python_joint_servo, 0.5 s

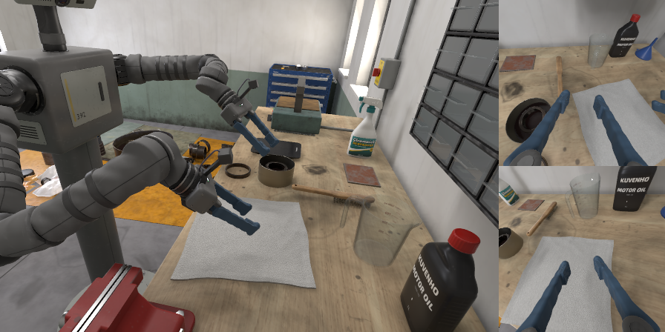R joints 44 40 -22 98 -149 88 -25, 693 -269 127, 65 37 -67, 46 -89 -4, 50. L joints 95 22 -90 97 -157 82 44, 695 -9 196, 76 -17 -63, -26 -96 -5, 51. Camera 780 -753 520, -16 87 -47, 98 21 6
right.servo_j([0.766, 0.699, -0.389, 1.712, -2.593, 1.544, -0.438])
right.gripper.move(0.050)
left.servo_j([1.654, 0.377, -1.578, 1.690, -2.732, 1.437, 0.762])
left.gripper.move(0.051)

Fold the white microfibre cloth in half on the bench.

right.servo_j([1.019, 0.635, -0.748, 1.355, -2.690, 1.355, -0.112])
right.gripper.move(0.036)
left.servo_j([1.650, 0.106, -1.822, 1.262, -2.586, 1.351, 1.034])
left.gripper.move(0.036)
